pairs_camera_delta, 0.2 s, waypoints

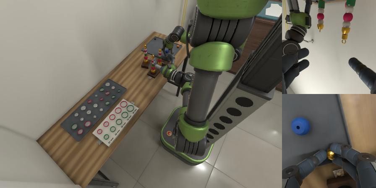R 211 -315 1140, 7 56 83, 66 60 -46, 6, tips 0 -12 145, 12 11 146, -12 12 147. L 131 -226 870, -24 -79 56, -97 24 -8, 71, tips 0 45 146, 12 -44 146, -12 -43 147. Base. Camera 1629, -8 -56 -82

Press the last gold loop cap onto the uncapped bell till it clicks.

R: position x=-13 y=-18 z=-49 grip=-2 thumb thumb_x=+0 thumb_y=+1 thumb_z=-1 index index_x=+0 index_y=-1 index_z=-1 middle middle_x=+0 middle_y=-1 middle_z=-1 | L: position x=+14 y=-26 z=+19 rotation rx=+0.7 ry=+5.3 rz=+7.7 grip=+1 thumb thumb_x=+0 thumb_y=+0 thumb_z=+0 index index_x=+0 index_y=+0 index_z=+0 middle middle_x=+0 middle_y=+0 middle_z=+0 | base forward=+0 left=+0 turn_left=+0.0
